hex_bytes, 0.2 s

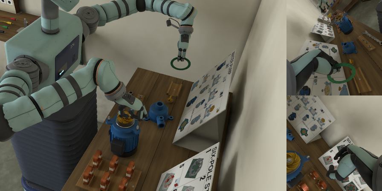R 15 672 631, -1 100 -1, 98 0 -19, 11, tips 14 23 91, 14 56 91, 6 36 62. L 224 741 1092, 0 100 1, 1 -1 100, 0, tips 13 -35 105, 18 -42 105, 3 -40 106. Base. Camera 938, 5 67 74, 100 -8 0

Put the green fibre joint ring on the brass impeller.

800800800800800800DC98008008008008008008008008007FC8037177FC7EA647FFF800800800800800800800800800800800800
